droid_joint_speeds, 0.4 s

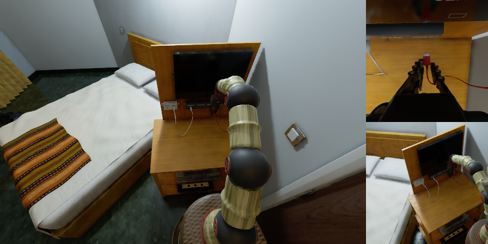R joints 24 35 28 60 3 47 -15, 739 -300 961, 17 -3 -98, -19 -98 0, 20. Torso joints 252. Base. Camera 56 164 1741, 63 -19 -75, -29 -96 0

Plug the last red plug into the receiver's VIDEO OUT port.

[-0.01, 0.12, -0.07, -0.13, 0.00, 0.07, 0.04, 1.00, 0.000, 0.000, 0.000, 0.000]
